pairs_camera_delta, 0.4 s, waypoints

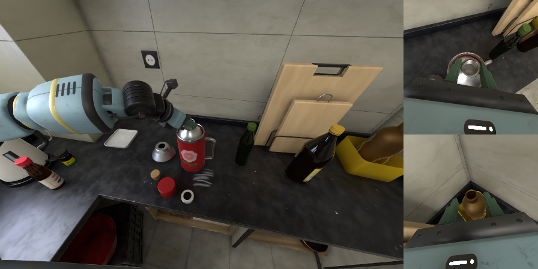R 746 -57 434, 64 4 77, 65 52 -56, 58. L -46 -46 505, 51 17 84, 70 49 -52, 41. Base. Head 3 43. Camera 570, 0 -73 -68

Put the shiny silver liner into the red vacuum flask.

R: position x=+0 y=+0 z=-1 rotation rx=+0.1 ry=+0.1 rz=-0.1 | L: position x=-1 y=+0 z=+0 rotation rx=-0.1 ry=+0.0 rz=+0.0 grip=+16 | head pan=-0.1 tilt=+0.0
